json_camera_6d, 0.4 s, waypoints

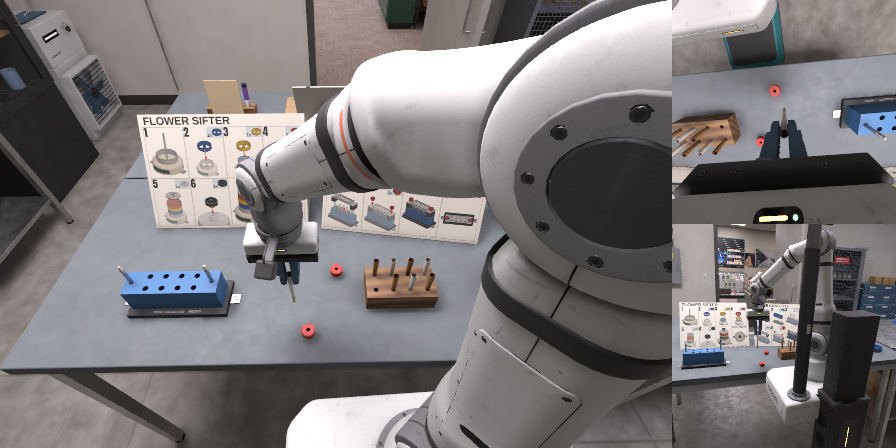R -83 94 589, 1 68 74, -100 2 0, 10. Base. Camera 684, 0 -68 -73
{"arm": {"position": [-0.083, 0.094, 0.589], "rotation": [0.014, 0.735, -0.678, -1.000, 0.017, -0.002], "gripper": 0.010}, "base": [0.000, 0.000, 0.000]}

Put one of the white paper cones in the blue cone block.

{"arm": {"position": [-0.230, 0.074, 0.597], "rotation": [0.015, 0.733, -0.680, -1.000, 0.012, -0.009], "gripper": 0.009}, "base": [0.000, 0.000, 0.000]}
